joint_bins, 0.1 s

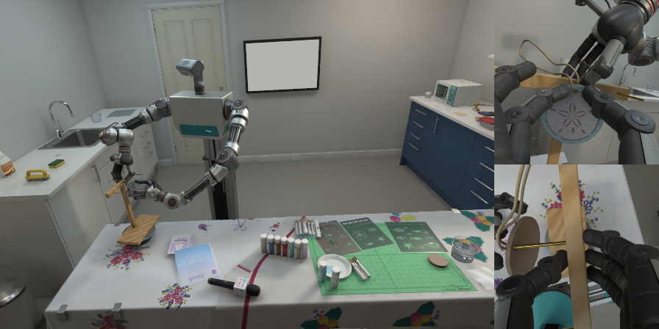R joints 64 43 -56 103 -124 91 -46, 613 -215 362, 44 4 -90, 9 -100 0, 12, tips 0 -15 144, 23 14 146, 0 15 146, -23 15 146. L joints 63 10 -106 57 35 61 135, 627 -125 364, -4 -95 32, -99 9 13, 12, tips 0 15 145, 23 -50 147, 0 -15 147, -23 -50 146. Torso joints 827. Base. Camera 1684 858 1081, -85 -30 -44, -31 95 -5

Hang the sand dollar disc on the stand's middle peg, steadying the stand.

128 128 128 128 128 128 128 0 128 128 128 128 128 128 128 128 128 128 128 128 128 127 128 126 128 129 127 24 128 128 128 128 128 128 128 128 128 128 128 128 128 128 128 128
